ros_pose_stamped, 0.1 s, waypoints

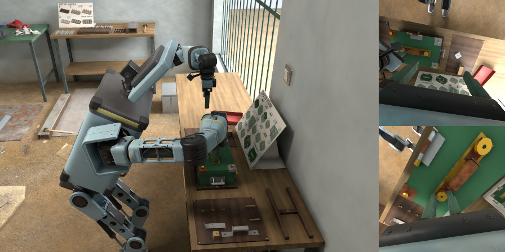R 501 -44 133, 0 0 -100, 60 80 0, 25. L 460 159 334, 0 0 -100, 0 100 0, 110. Base. Camera 352 -1317 1089, 1 85 -52, 100 -2 0
right_pose: {position: {x: 0.5007, y: -0.0442, z: 0.1330}, orientation: {x: -0.314, y: -0.949, z: 0.002, w: 0.002}}
right_gripper: {position: 0.0249}
left_pose: {position: {x: 0.4604, y: 0.1585, z: 0.3335}, orientation: {x: -0.001, y: 1.000, z: -0.001, w: 0.000}}
left_gripper: {position: 0.1100}
base: {forward: 0.0000, left: 0.0000, turn_left: 0.000}

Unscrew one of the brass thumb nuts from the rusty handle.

right_pose: {position: {x: 0.5004, y: -0.0442, z: 0.1328}, orientation: {x: -0.079, y: -0.997, z: 0.000, w: 0.003}}
right_gripper: {position: 0.0196}
left_pose: {position: {x: 0.4603, y: 0.1586, z: 0.3333}, orientation: {x: 0.000, y: 1.000, z: 0.000, w: 0.000}}
